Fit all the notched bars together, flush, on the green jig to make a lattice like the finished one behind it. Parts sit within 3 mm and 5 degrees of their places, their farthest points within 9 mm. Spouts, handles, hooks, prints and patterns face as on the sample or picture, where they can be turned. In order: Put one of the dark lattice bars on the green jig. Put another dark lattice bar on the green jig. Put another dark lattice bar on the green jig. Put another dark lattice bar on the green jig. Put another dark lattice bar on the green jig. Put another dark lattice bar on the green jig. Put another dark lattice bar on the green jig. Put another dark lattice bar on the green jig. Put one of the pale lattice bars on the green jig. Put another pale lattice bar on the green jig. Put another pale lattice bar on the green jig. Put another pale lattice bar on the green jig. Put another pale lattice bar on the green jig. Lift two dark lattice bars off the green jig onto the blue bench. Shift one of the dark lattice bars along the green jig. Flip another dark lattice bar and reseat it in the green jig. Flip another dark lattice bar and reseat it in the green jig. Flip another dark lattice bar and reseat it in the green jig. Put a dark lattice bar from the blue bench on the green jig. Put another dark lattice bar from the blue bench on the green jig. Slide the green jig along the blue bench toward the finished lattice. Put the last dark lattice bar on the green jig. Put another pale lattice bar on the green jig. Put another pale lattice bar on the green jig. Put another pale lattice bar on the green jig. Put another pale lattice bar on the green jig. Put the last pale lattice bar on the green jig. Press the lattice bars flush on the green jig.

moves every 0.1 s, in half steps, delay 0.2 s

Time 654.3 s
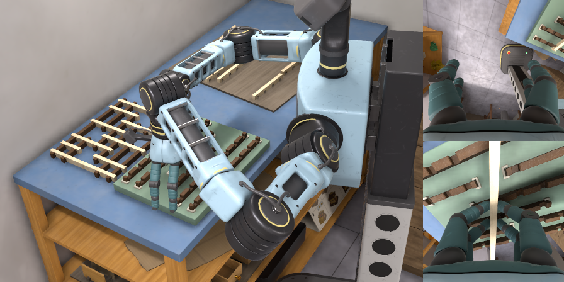C537 R462760580501600501578498563006t518489631i519512631m481511631r481488631e507712640 L467708489500600500524500597112t519565631i519435631m481435631r481565631e509687435

R440510423498468503500
R455516445500474504500
R467516462500482504500
R480512480
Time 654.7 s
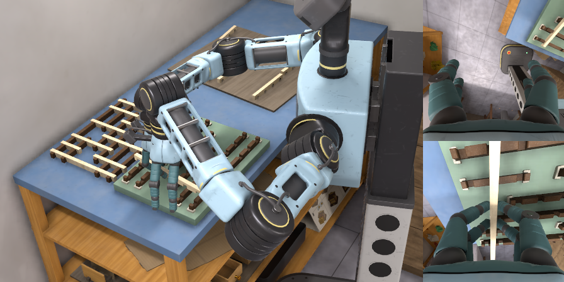C537 R450761564501600501563499578006t518489631i519512631m481511631r481488631e500710621 L467708489500600500524500597112t519565631i519435631m481435631r481565631e509687435

R489508491499494502500
R495504497
hold
hold
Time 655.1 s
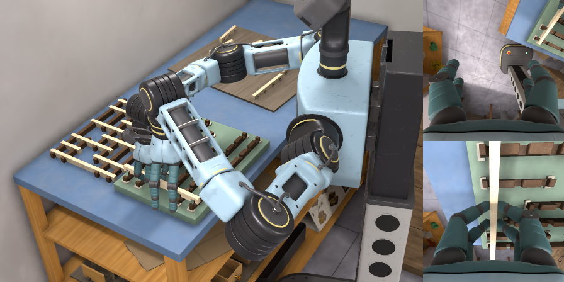C537 R445763559500600501557499582006t518489631i519512631m481511631r481488631e499710613 L467708489500600500524500597112t519565631i519435631m481435631r481565631e509687435

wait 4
R504498505
hold
hold
hold
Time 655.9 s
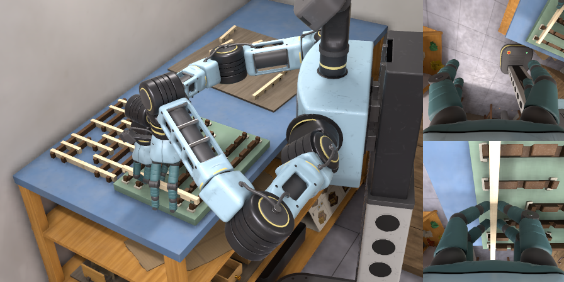C537 R445764559500600500556500583006t518489631i519512631m481511631r481488631e499710613 L467708489500600500524500597112t519565631i519435631m481435631r481565631e509687435

hold
R503500502500498500500t500514493i500477488m500479489r500522488
R502504504498496499500t500521488i500467479m500469480r500532479
R502508504t500522487i500466477m500467478r500533477
R501512503
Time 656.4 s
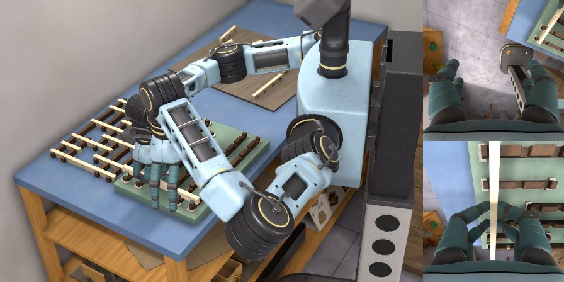C537 R445764559500600500556500583006t518489631i519512631m481511631r481489630e499710613 L467708489500600500524500597112t519565631i519435631m481435631r481565631e509687435

R502512501t500521488i500465476
R503512499
R504512500
R503514502
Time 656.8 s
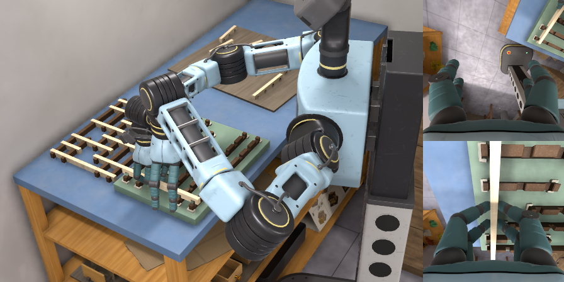C537 R445765559501600500554500584005t518490630i519512631m481511631r481489630e500711613 L467708489500600500524500597112t519565631i519435631m481435631r481565631e509687435

R503514502
R502516501
R502516501
R503520502t500516492i500473484m500474485r500526485
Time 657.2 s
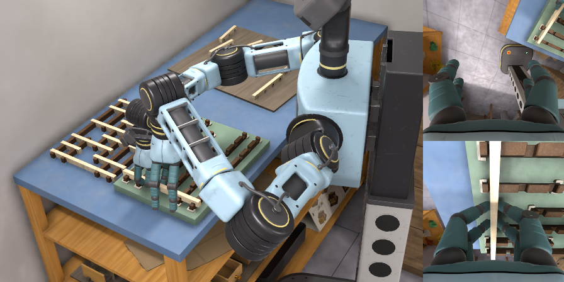C537 R445768559501600500554500584005t518490630i519511631m481511631r481489630e500712613 L467708489500600500524500597112t519565631i519435631m481435631r481565631e509687435

R503510502t500506498i500490496m500490496r500509496
R503502502t500499500i500501500m500501500r500499500
Rt500497500i500503500m500503500r500497500
Rt500496500i500505500m500505500r500496500
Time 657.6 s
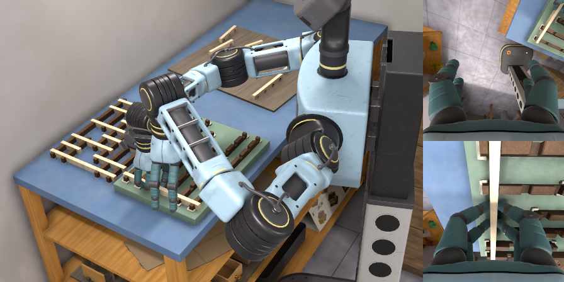C537 R445770559501600500554500584006t518490630i519511631m481511631r481489630e500713613 L467708489500600500524500597112t519565631i519435631m481435631r481565631e509687435

hold
Rt500498500
Rr500500499
R503500502i500503501m500502501r500501500
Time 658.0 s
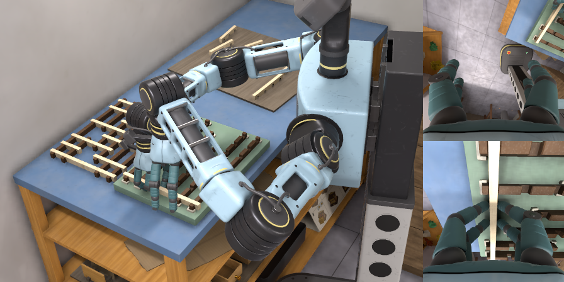C537 R445770559501600500554500584013t518485630i519515630m481514630r481484630e500713613 L467708489500600500524500597112t519565631i519435631m481435631r481565631e509687435

R503498502i500503501
R503490502m500503500
R503480502i500503501
R504468505m500502500r500499500
R507460507499502502500i500501500
R516464520499508502500i500499500
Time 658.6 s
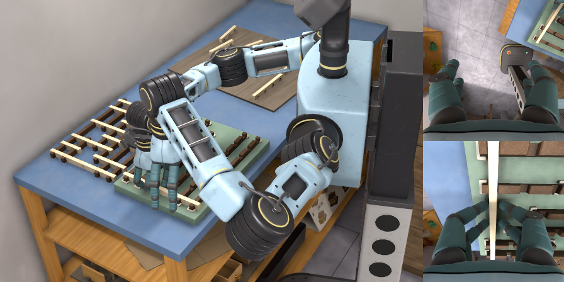C537 R445768559501600500554500584017t518485630i519518631m481517631r481485630e500712613 L467708489500600500524500597112t519565631i519435631m481435631r481565631e509687435

R527472539500518500500t500499500r500499500
R544484564500528500500t500498501i500499500r500498501
R560492588500536500500i500501500
R574496607500542500500i500501500
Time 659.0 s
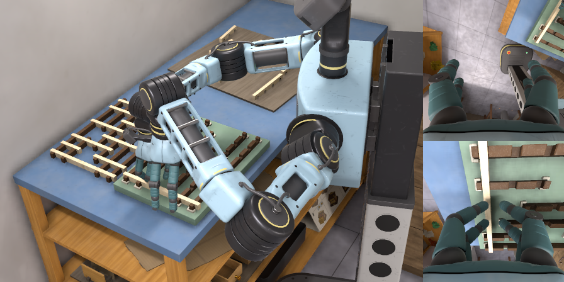C537 R447763562500600500559500581017t518484630i519517631m481518631r481484630e500710617 L467708489500600500524500597112t519565631i519435631m481435631r481565631e509687435

R584498621499546497500t500499500
R589498628499548497500
R591500632499550497500
R593500633499550497500
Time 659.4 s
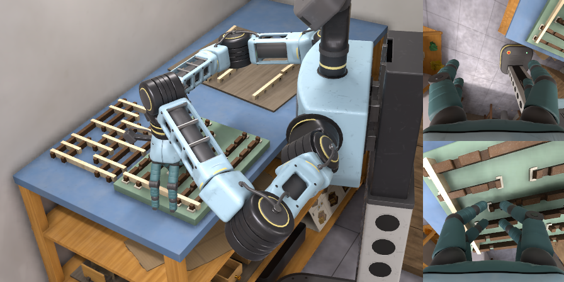C537 R458763578499600499575501566019t518482631i519518631m481518631r481482631e505712636 L467708489500600500524500597112t519565631i519435631m481435631r481565631e509687435

R593502633502550497500
R593500633502550497500
R593500633502550497500
R591500632499550497500
